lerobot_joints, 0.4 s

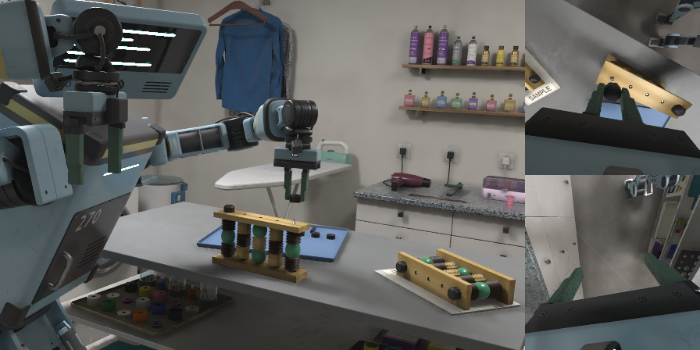R joints 40 122 19 118 134 -100 34, 308 -379 1193, 0 0 -100, 0 100 0, 110. L joints 127 47 -83 97 99 -103 136, 517 259 1058, 0 -1 -100, -100 10 0, 29. Torso joints 406. Base. Camera 754 -1200 1338, -21 96 -15, 97 22 4
{"right_j1.pos": 40.0, "right_j2.pos": 122.4, "right_j3.pos": 18.5, "right_j4.pos": 118.1, "right_j5.pos": 134.3, "right_j6.pos": -100.3, "right_j7.pos": 33.8, "right_grip.pos": 100, "left_j1.pos": 127.2, "left_j2.pos": 46.9, "left_j3.pos": -82.7, "left_j4.pos": 96.6, "left_j5.pos": 99.4, "left_j6.pos": -103.4, "left_j7.pos": 135.7, "left_grip.pos": 26, "t1.pos": 406.5, "forward.pos": 0.0, "left.pos": 0.0, "turn_left.pos": 0.0}

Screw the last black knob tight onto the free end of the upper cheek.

{"right_j1.pos": 40.0, "right_j2.pos": 122.4, "right_j3.pos": 18.5, "right_j4.pos": 118.1, "right_j5.pos": 134.2, "right_j6.pos": -100.3, "right_j7.pos": 33.8, "right_grip.pos": 100, "left_j1.pos": 126.7, "left_j2.pos": 47.1, "left_j3.pos": -82.7, "left_j4.pos": 97.0, "left_j5.pos": 99.0, "left_j6.pos": -103.1, "left_j7.pos": 135.8, "left_grip.pos": 13, "t1.pos": 406.5, "forward.pos": 0.2, "left.pos": -0.1, "turn_left.pos": 0.0}
